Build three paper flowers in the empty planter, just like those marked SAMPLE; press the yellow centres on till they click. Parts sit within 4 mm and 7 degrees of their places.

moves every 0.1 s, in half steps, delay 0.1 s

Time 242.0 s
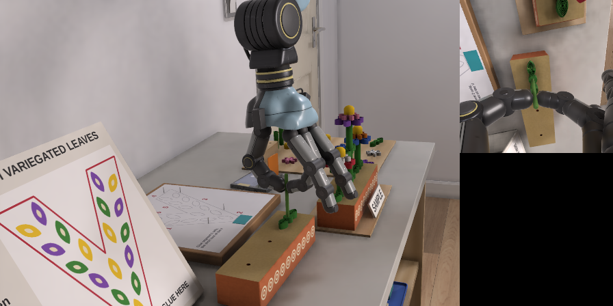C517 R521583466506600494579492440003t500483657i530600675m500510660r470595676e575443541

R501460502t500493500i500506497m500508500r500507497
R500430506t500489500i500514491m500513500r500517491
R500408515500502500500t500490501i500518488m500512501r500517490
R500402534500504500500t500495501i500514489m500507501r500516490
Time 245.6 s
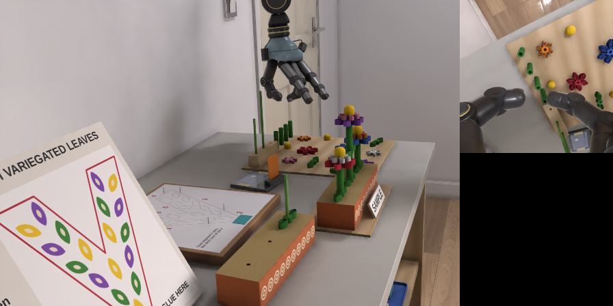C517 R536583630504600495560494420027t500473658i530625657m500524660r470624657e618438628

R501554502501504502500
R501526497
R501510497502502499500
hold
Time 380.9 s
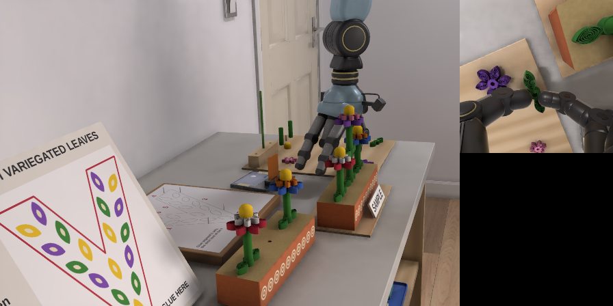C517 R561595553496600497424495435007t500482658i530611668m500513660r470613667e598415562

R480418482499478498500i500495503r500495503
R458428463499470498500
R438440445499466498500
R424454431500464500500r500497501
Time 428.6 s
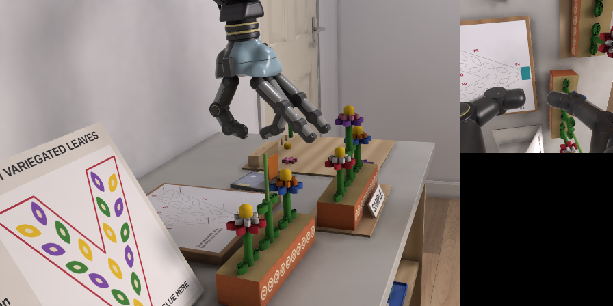C517 R508566498504600497584495445027t500474658i530624657m500524660r470624657e581436565

R492516617500508500500
R492518617500508500500
R496518617502508499500
R499518618502508499500
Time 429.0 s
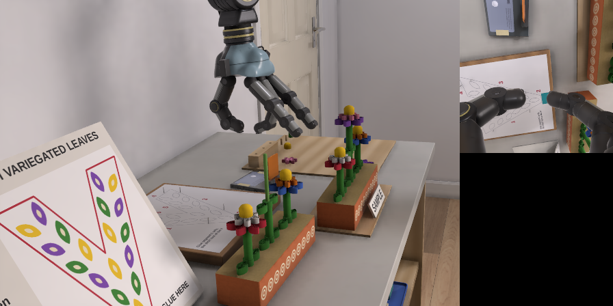C517 R507570522504600496580495441027t500474658i530625657m500524660r470624657e585436578

R505516616500508500500
R510518619500508500500
R516518618500508500500
R519518615500508500500
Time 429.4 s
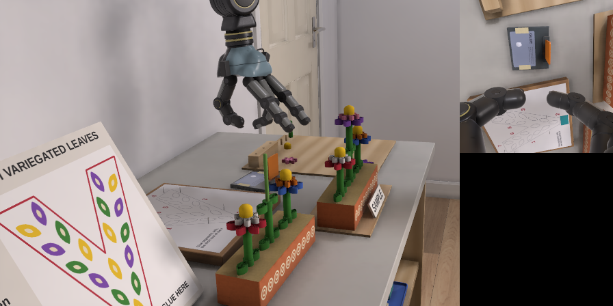C517 R508573546504600496577494436027t500474658i530625657m500524660r470624657e590436590

R524518615500508500500
R529518613500508500500
R533518612500508500500
R537518612502508499500
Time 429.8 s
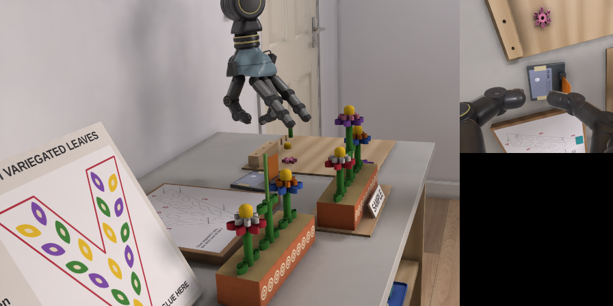C517 R513577570504600496573494432027t500474658i530625657m500524660r470624657e597435602

R541518611502510499500e540502558
R540516609500508500500e542504559
R541518611500508500500
R541518611500508500500
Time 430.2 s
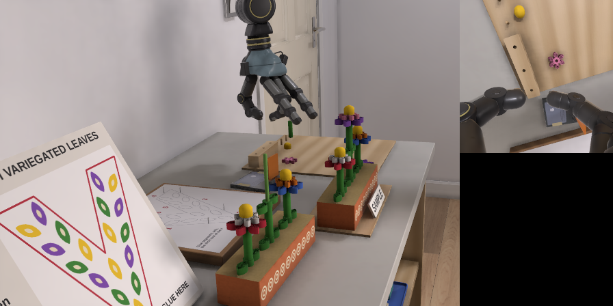C517 R522581593504600496569494428027t500474658i530625657m500524660r470624657e606436614

R540518609500508500500
R541518611500508500500
R541518611502508499500
R542518608502508499500
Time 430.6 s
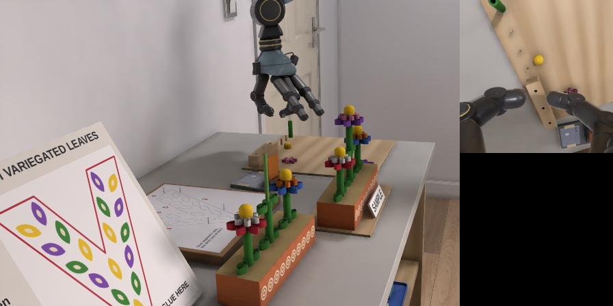C517 R530585616504600495565494424027t500474658i530625657m500524660r470624657e614438624

R539520605500508500500
R537522599500510500500
R527526575500510500500
R517528543500508500500
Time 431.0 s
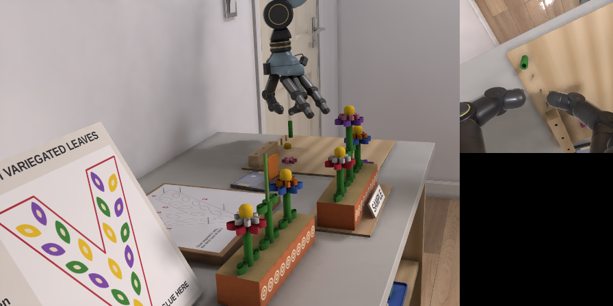C517 R538589637504600495560494420027t500474658i530625657m500524660r470624657e621442633

R507520519
hold
hold
hold
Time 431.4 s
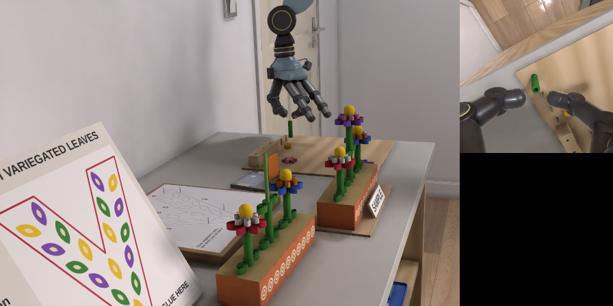C517 R540592641503600495558494419027t500474658i530625657m500524660r470624657e621444634

hold
hold
R502516499t500504500m500496500
R502534499t500505500m500495500
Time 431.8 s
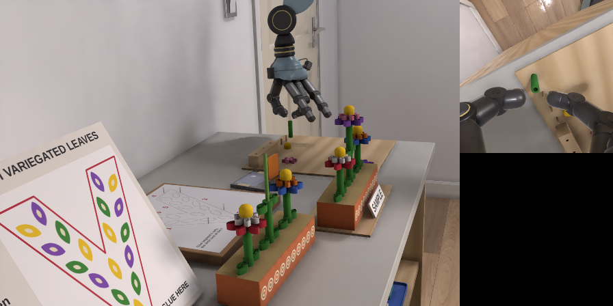C517 R540593641503600495558494419026t500474658i530625657m500523660r470624657e620444634

R502540499m500495500
R500530500t500504500m500495500
R500514500m500495500
Rt500503500m500495500
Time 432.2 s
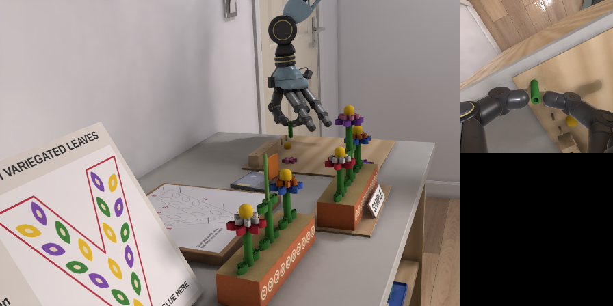C517 R540599640504600495558494419015t500479658i530625657m500517660r470624657e618448635

Rt500503500m500495500
R502500499t500504500m500495500
Rt500501500m500498500
Rt500501499i500498502m500497498r500499501
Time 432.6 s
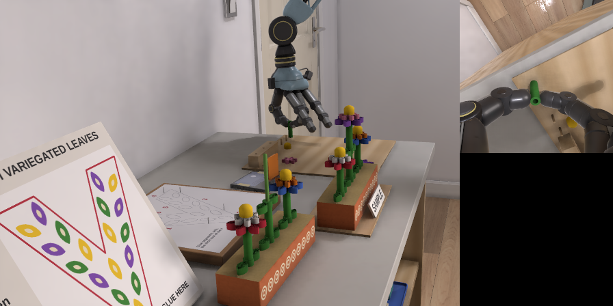C517 R540600640503600495558494419009t500481658i530625657m500514661r470624657e618448635

R500498500t500502498i500493506m500495496r500494505
R500482500r500493506
R499464498t500503498i500492506m500495497r500493506
R497450493i500492506r500492506
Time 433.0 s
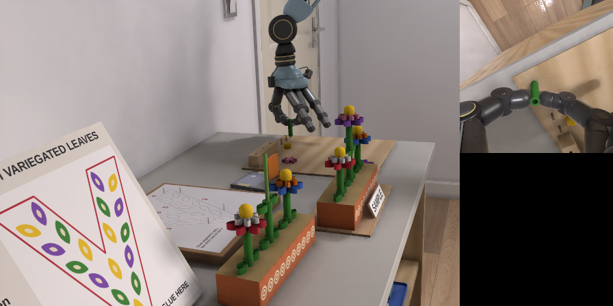C517 R540596640503600495558494419008t500481657i530618663m500512659r470618662e619446634

R494446479t500503499i500492506m500495499r500492506
R484452448500498500500i500492505
R475460420i500492505m500495498r500494504
R469470398i500492505
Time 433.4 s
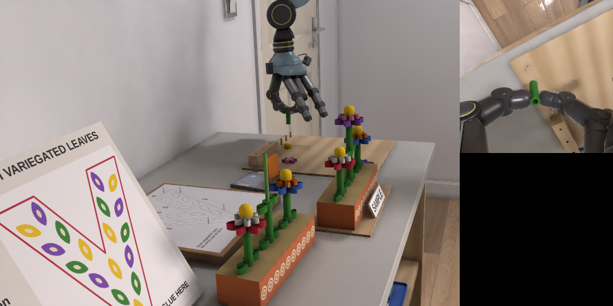C517 R537586631503600495558495419008t500481658i530608669m500512660r470610668e619438629

R465474394500498500500i500492504r500496502
R466474391499496498500i500494503r500497502
R467474393r500496502
R467474393500498500500e469484454
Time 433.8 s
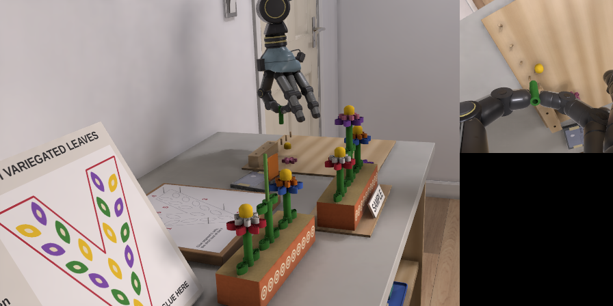C517 R530581609504600496560494420007t500481658i530600673m500512660r470606671e612433618

R466474391500498500500
R466472391r500497501
R466474391500498500500
R467476393498496501500r500497501
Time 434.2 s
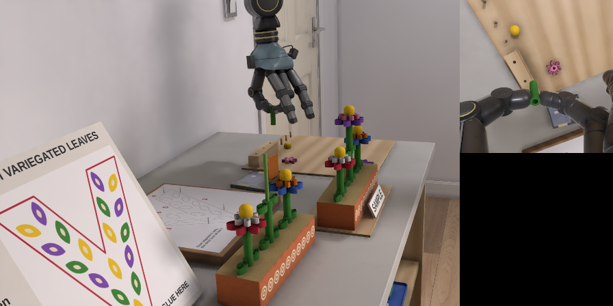C517 R523576586503600496561495421007t500481658i530600673m500512660r470601673e605430607

R469474392
R469474392
R470474389500498500500
R472474389
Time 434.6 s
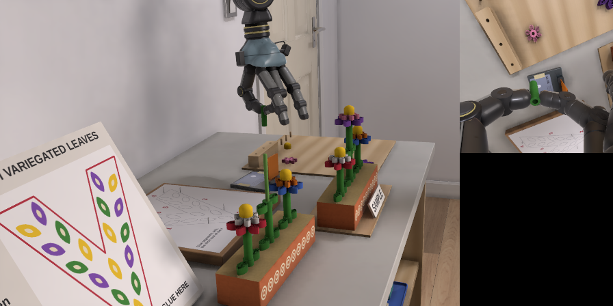C517 R516570564503600496562494422007t500481658i530600673m500512660r470600674e599429596

R474474390500498500500
R479474390500496500500
R480474388
R482474387
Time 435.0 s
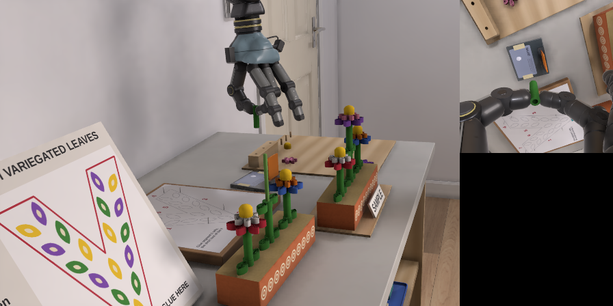C517 R511565541504600496563495423007t500481658i530600673m500512660r470600674e593428584

R484474388500498500500
R486474387
R488474387498498501500
R488474387498498501500
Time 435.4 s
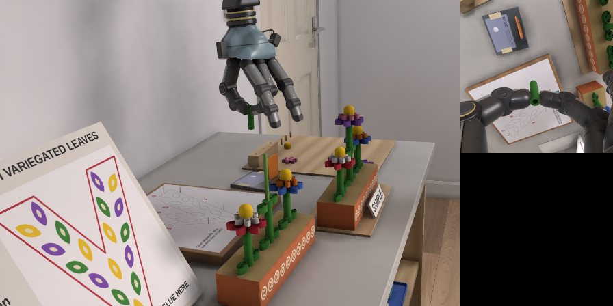C517 R508560517504600496564494424007t500481658i530600673m500512660r470600674e588428571

R490474388500496500500
R490474388
R490474386
R490476388498498501500
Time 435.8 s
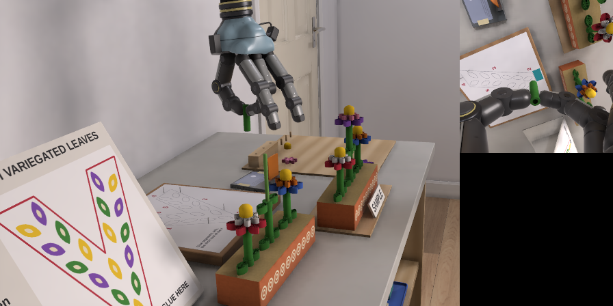C517 R506554494504600496566495425007t500481658i530600673m500512660r470600674e584430558

R490476388e480522437
R490476388500498500500e479524435
R490474388500498500500
R489476390
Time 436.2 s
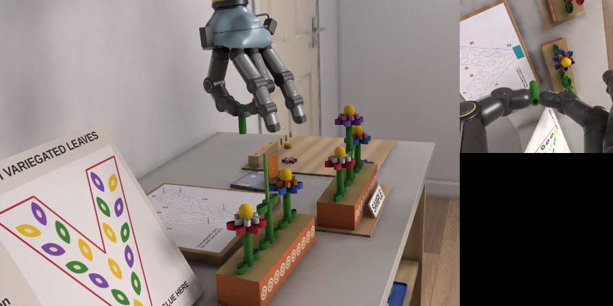C517 R503549470504600496567494426007t500481658i530600673m500512660r470600674e580435544

R490484399501498502500
R494498423499496503500
R496510452
R497510482
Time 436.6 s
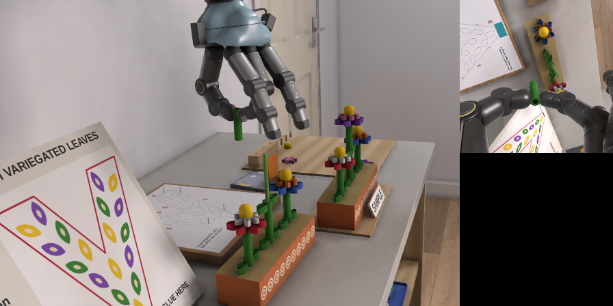C517 R502548454504600496568494427007t500481658i530600673m500512660r470600674e578440532

hold
R502500499
R500498500500500500500
hold
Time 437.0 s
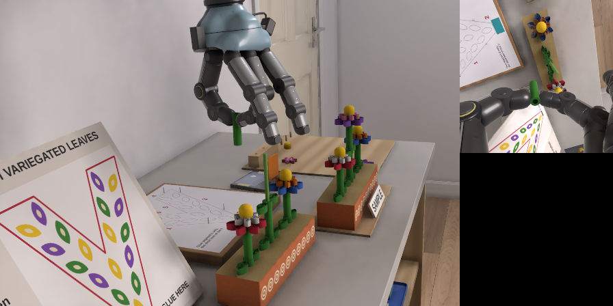C517 R502549453504600496568494427007t500481658i530600673m500512660r470600674e577441532

R500500500
R506500500
R524502491
R544504481499500498500
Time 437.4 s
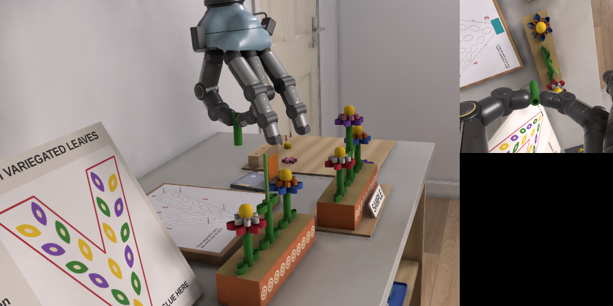C517 R503549453504600496568494427007t500481658i530600673m500512660r470600674e578440532

R548506479
R537506485
R522506491
R515506494
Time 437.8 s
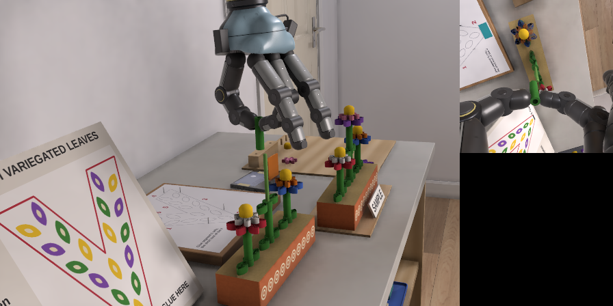C517 R511550449504600495568494427007t500481658i530600673m500512660r470600674e580437531

R507504497499500498500
hold
hold
hold
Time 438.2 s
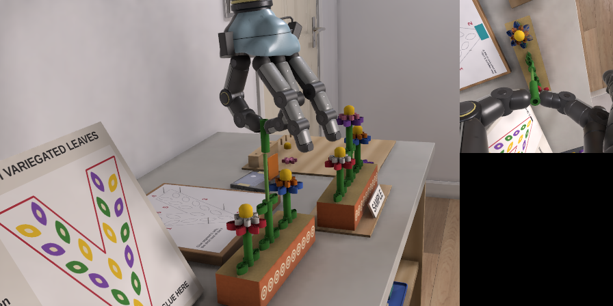C517 R512551448505600495568493427007t500481658i530600673m500512660r470600674e580437531

R498500501
R498504501
R498508501
R500510500
R500508500
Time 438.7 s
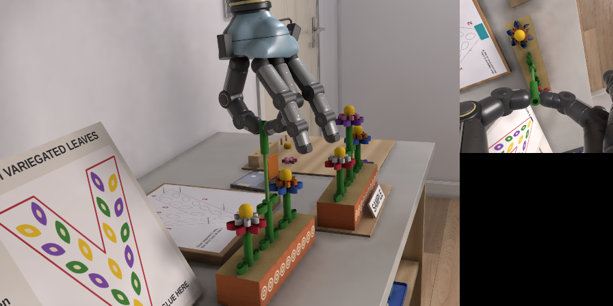C517 R511552449505600495568493427007t500481658i530600673m500512660r470600674e579438531

R501510502
R501510502
R500510500
hold
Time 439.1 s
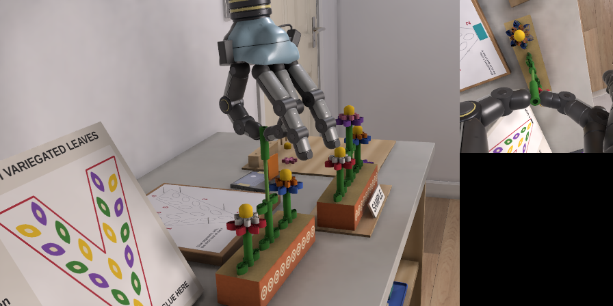C517 R512554449505600495568493427007t500481658i530600673m500512660r470600674e579439531

hold
hold
R503520501
R503542501
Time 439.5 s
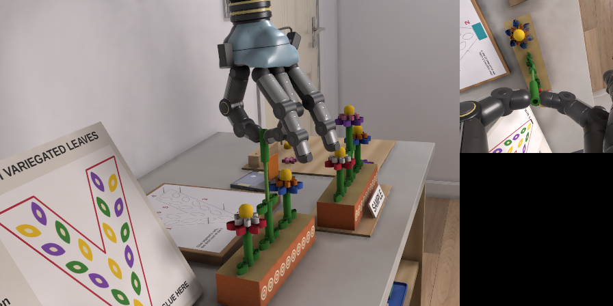C517 R511555448505600495568493427007t500481658i530600673m500512660r470600674e578439530

R501558502
R501558502
R503552501
R502540499
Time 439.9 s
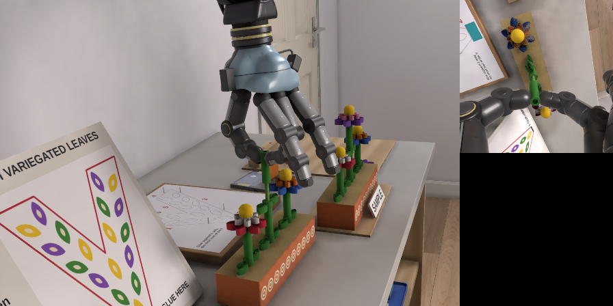C517 R512566449505600495568493427007t500481658i530600673m500512660r470600674e575445529

R500522500
R501506502
hold
hold
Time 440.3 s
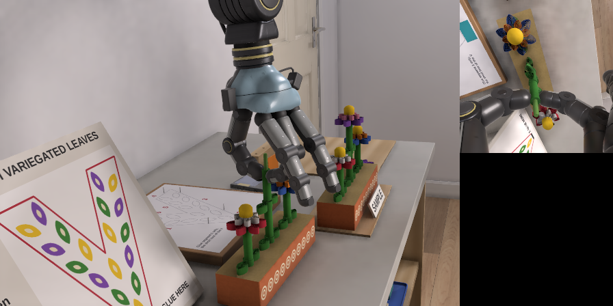C517 R512570449505600495568493427007t500481658i530600673m500512660r470600674e575446529

R500500500
Rt500501499m500497498
R500502500t500501500m500499500
Rt500499500m500501500
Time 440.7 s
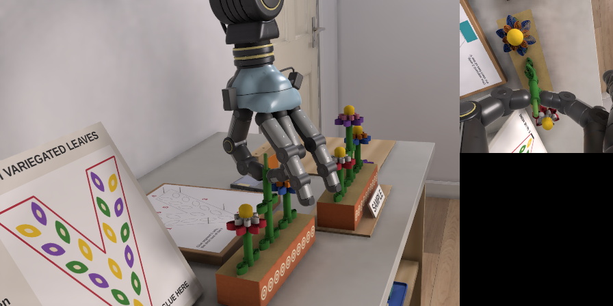C517 R512571449505600495568493427008t500481658i530600673m500513660r470600674e575446529

hold
Rt500498500m500501500
Rm500501500
R500490500t500495500m500505500
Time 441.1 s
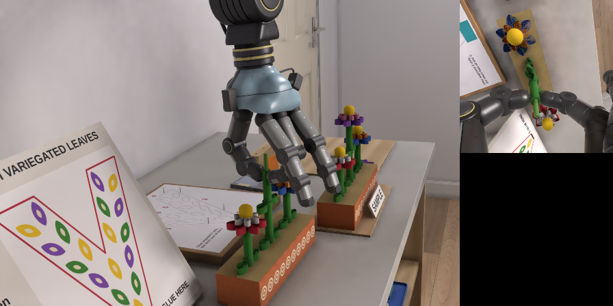C517 R512571449505600495568493427011t500479658i530600673m500514661r470600674e575446529

R500474500t500492500i500512493m500510499r500512493
R501448502t500490501i500515491m500512499r500515491
R503422503t500489500i500516490m500512500r500516490
R511408513500498500500t500488502i500513491m500512500r500512492e526452528
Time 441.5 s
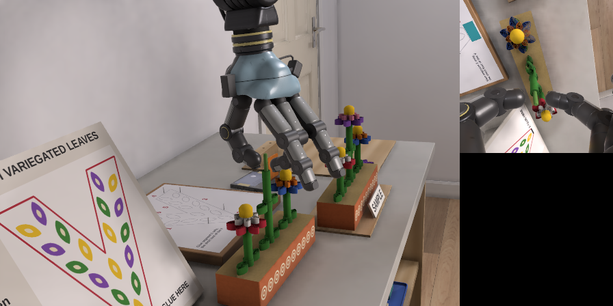C517 R512561449505600495568493427032t500471658i530614666m500526660r470613666e577441530

R526408533500496500500t500490503i500510492m500510501r500510493e534440543
R540426557500496500500t500494502i500507494r500507494
R556446577500496500500t500498500m500503501r500504496
R567470588499496498500
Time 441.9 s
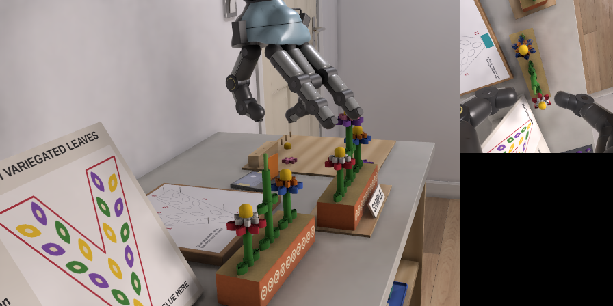C517 R519546459504600495570494429050t500462660i530624658m500535661r470623659e586427540

R571488594501496497500
R572500596501496497500r500501499
R571508595501496497500
R570510597499496498500
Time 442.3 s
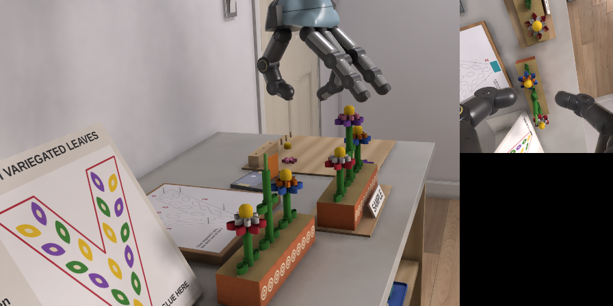C517 R534545478504600495572494431050t500462659i530624657m500535661r470624657e598415554

R567512600499496498500
R565512601501496497500
R563512600501496497500
R557512602
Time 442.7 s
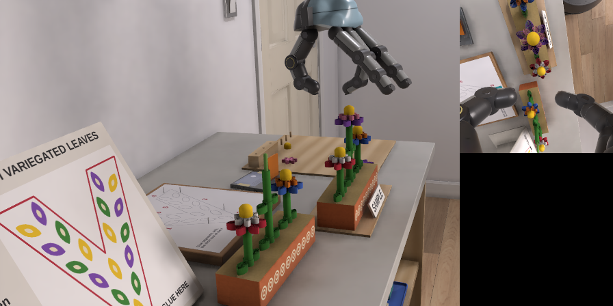C517 R548547498504600495574494433050t500462659i530624657m500535661r470624657e609407565

R556510605502496499500
R552510606502496499500
R550512607500496500500
R545512609499496498500
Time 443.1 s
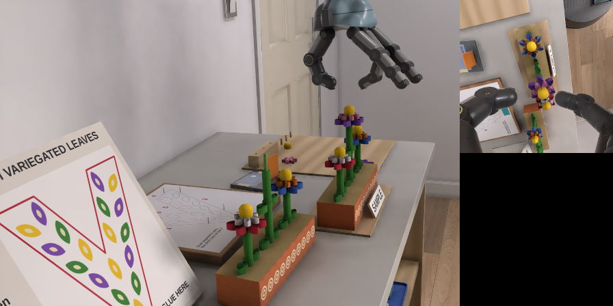C517 R559550520504600496576494435050t500462659i530624657m500535661r470624657e622401574

R543512610
R540516609502496499500
R540526607502496499500
R538538603502496499500
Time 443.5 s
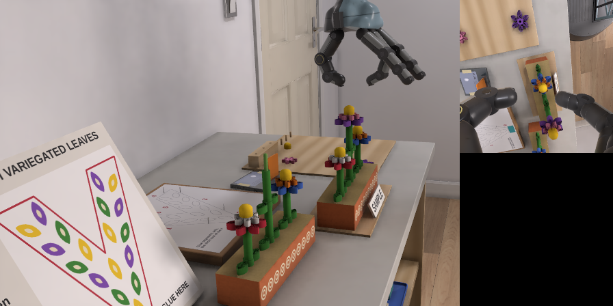C517 R567553542504600496578494438050t500462659i530624657m500535661r470624657e631398584

R535556594500496500500
R529572581502496499500
R524590566502496499500
R518602547502496499500
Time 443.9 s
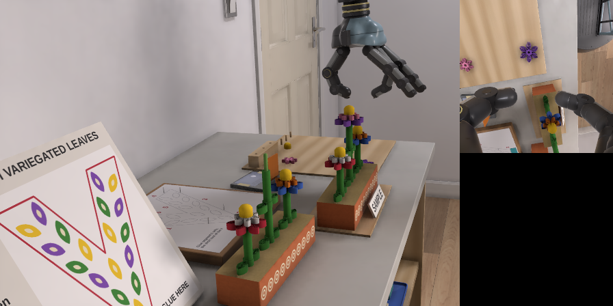C517 R574568560505600496580494440050t500462659i530624657m500535661r470624657e628404593

R512612530502496499500
R506612515503496501500
R501612504
R502596499503496501500
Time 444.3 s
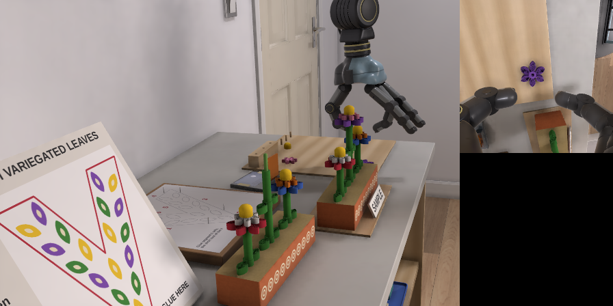C517 R575591564505600496581493442050t500462659i530624657m500535661r470624657e610417595

R500572500503496501500
R499544498501496502500
R499520498
hold
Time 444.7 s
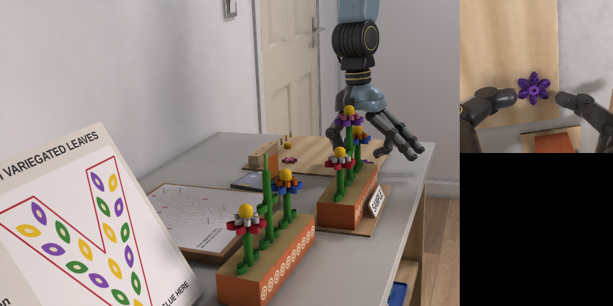C517 R576602564505600496583494445050t500462659i530624657m500535661r470624657e601424592

hold
hold
R497516499t500503499m500497499
R495532498t500505499m500495499
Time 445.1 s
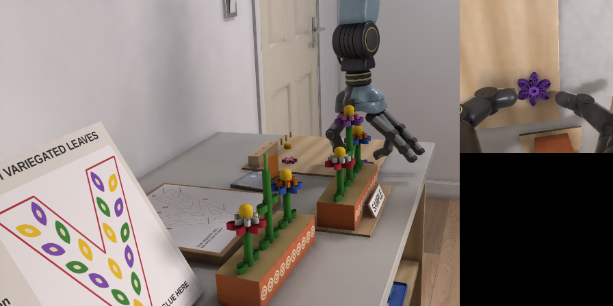C517 R575603564505600496583494444049t500462659i530624657m500535661r470624657e600424591

R497528497
R499510498m500496499
Rt500502499m500495499
Rt500503500m500495500
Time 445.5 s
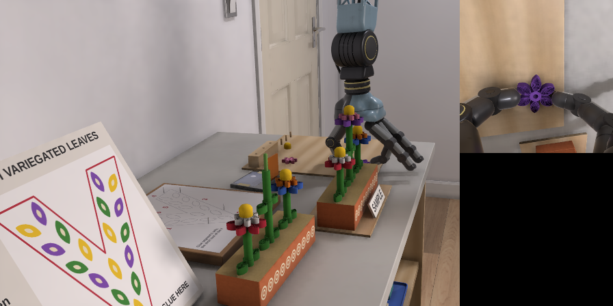C517 R575606563505600496583494444039t500467658i530624657m500530660r470624657e596427589

Rt500506500m500495500
Rt500501500m500500501
Rt500502498i500498501m500497498r500498502
Rt500503498i500493506m500494497r500495504
